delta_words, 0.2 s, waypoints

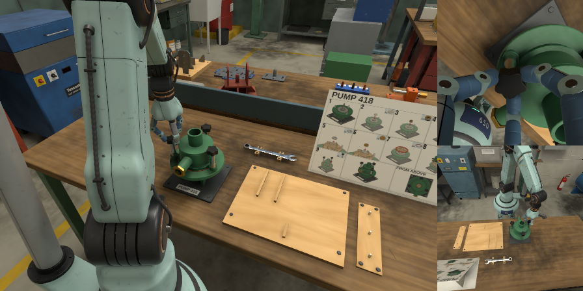R -164 490 677, 0 100 0, 100 0 -3, 27, tips 0 -21 146, 21 9 146, -15 14 146. Base. Camera 653, -1 61 79, 100 2 0

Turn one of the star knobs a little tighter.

R up 1 away 2 cw 12 close 15t500530481i460484470m531469469 B500500500
